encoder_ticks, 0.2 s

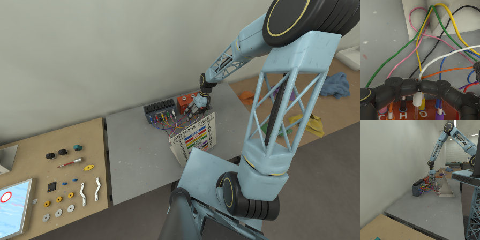R joints -18 37 16 119 -3 38 -101, 474 288 90, -26 0 -97, -68 71 18, 0, tips 0 -14 158, 30 97 176, 0 8 160, -30 96 176. Torso joints 584. Camera -1 229 866, 42 19 -89, 40 -92 0
1845,2467,2226,3399,2016,2486,899,0,0,-14,158,30,97,176,0,8,160,-30,96,176,584

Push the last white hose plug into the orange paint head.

1862,2475,2239,3386,2022,2492,877,0,0,-9,154,30,97,176,0,-1,154,-30,95,176,584
